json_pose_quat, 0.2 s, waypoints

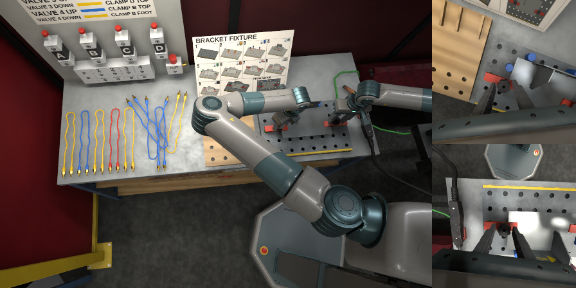R 534 109 72, 0 0 -100, -23 97 0, 47. L 451 345 72, 0 0 -100, 73 -68 0, 47. Base. Camera -40 532 1199, 29 6 -96, 24 -97 2
{"right": {"position": [0.534, 0.109, 0.072], "rotation": [0.001, -0.114, 0.994, -0.001], "gripper": 0.047}, "left": {"position": [0.451, 0.345, 0.072], "rotation": [0.001, -0.916, -0.401, -0.002], "gripper": 0.047}, "base": [0.000, 0.000, 0.000]}

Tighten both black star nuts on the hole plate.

{"right": {"position": [0.534, 0.110, 0.072], "rotation": [0.000, -0.248, 0.969, -0.001], "gripper": 0.007}, "left": {"position": [0.450, 0.345, 0.072], "rotation": [0.000, -0.851, -0.525, -0.002], "gripper": 0.007}, "base": [0.000, -0.001, 0.000]}
